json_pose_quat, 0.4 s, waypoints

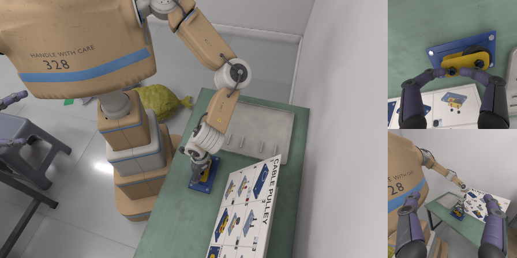R 301 -116 522, -13 99 -7, 99 13 0, 126, tips 0 -74 146, 0 74 147. L 346 290 54, 0 0 -100, -74 67 0, 22, tips 0 20 130, 0 -19 131. Base. Camera 735 254 993, -54 4 -84, 20 98 -8
{"right": {"position": [0.301, -0.116, 0.522], "rotation": [0.512, -0.482, -0.550, -0.451], "gripper": 0.126, "thumb": [0.000, -0.074, 0.146], "index": [0.000, 0.074, 0.147]}, "left": {"position": [0.346, 0.290, 0.054], "rotation": [0.000, -0.407, 0.913, 0.001], "gripper": 0.022, "thumb": [0.000, 0.020, 0.130], "index": [0.000, -0.019, 0.131]}, "base": [0.000, 0.000, 0.000]}

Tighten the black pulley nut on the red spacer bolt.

{"left": {"position": [0.346, 0.290, 0.053], "rotation": [0.000, -0.729, 0.684, 0.001], "gripper": 0.012, "thumb": [0.000, 0.016, 0.130], "index": [0.000, -0.014, 0.131]}}
